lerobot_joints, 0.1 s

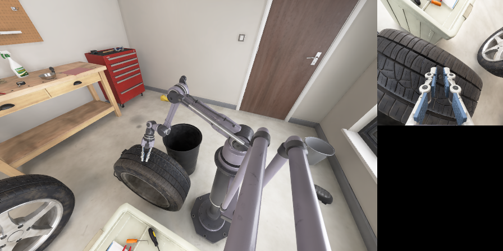R joints 5 68 156 31 91 53, 513 80 691, 3 51 -86, 83 46 30, 14. Camera 37 403 1396, 33 -69 -64, -90 -43 0
{"j1.pos": 4.6, "j2.pos": 67.9, "j3.pos": 155.8, "j4.pos": 30.6, "j5.pos": 90.5, "j6.pos": 52.5, "grip.pos": 13}

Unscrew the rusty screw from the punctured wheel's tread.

{"j1.pos": 4.8, "j2.pos": 67.4, "j3.pos": 158.7, "j4.pos": 31.2, "j5.pos": 87.1, "j6.pos": 57.8, "grip.pos": 13}
